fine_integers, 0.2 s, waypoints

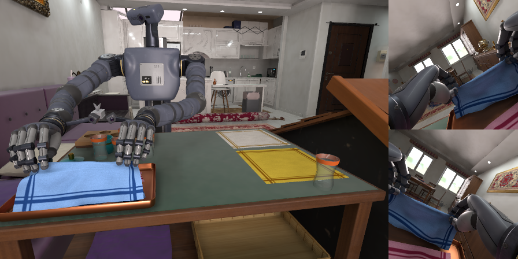R 856 -133 97, 70 25 -67, 67 8 74, 0, tips 16 45 122, 22 57 125, 4 55 124, -12 51 121, -27 53 109. L 837 25 96, 74 -9 -67, -68 -8 -73, 0, tips 15 -43 122, 21 -56 125, 4 -55 124, -12 -52 122, -27 -54 109. Base. Camera 1282 155 286, -96 5 -26, 6 100 0
85565,-13350,9742,16215,19574,9768,0,1562,4550,12193,2161,5709,12525,401,5501,12410,-1204,5134,12133,-2714,5325,10929,83742,2527,9640,-17955,17299,-8834,0,1521,-4316,12171,2103,-5604,12466,409,-5497,12365,-1244,-5215,12197,-2733,-5406,10917,0,0,0

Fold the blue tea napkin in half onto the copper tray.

84450,-13556,9141,16429,19764,9537,0,1682,5749,11675,1999,4642,12118,423,5232,12285,-1205,5175,12135,-2721,5318,10930,82594,2405,9131,-18218,17410,-8694,0,1666,-5495,11675,1992,-4742,12130,420,-5294,12282,-1245,-5209,12198,-2727,-5402,10917,0,0,1
